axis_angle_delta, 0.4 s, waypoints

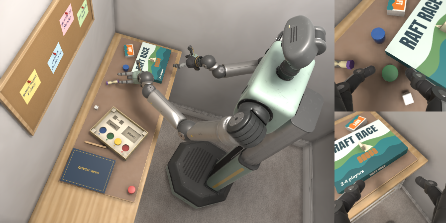R 510 -242 126, 68 -19 -71, -26 -97 0, 90, tips 0 -55 145, 23 101 131, 0 53 147, -23 101 131. L 687 -12 82, 49 -38 -79, -68 -73 -8, 52, tips 0 36 145, 23 -102 129, 0 -34 146, -23 -102 129. Base. Camera 231 748 1408, 12 -44 -89, -85 -51 14

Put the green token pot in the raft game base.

right position: 0.0 0.0 0.0; gripper: 9.0; thumb: 0.0 0.0 0.0; index: 0.0 0.2 -0.2; middle: 0.0 0.0 0.0; ring: 0.0 0.2 -0.2
left position: 0.0 0.2 -4.5; rotation: 0.01 0.26 0.97 0.1; gripper: 5.3; thumb: 0.0 0.0 0.0; index: 0.0 0.0 0.1; middle: 0.0 0.0 0.0; ring: 0.0 0.0 0.0
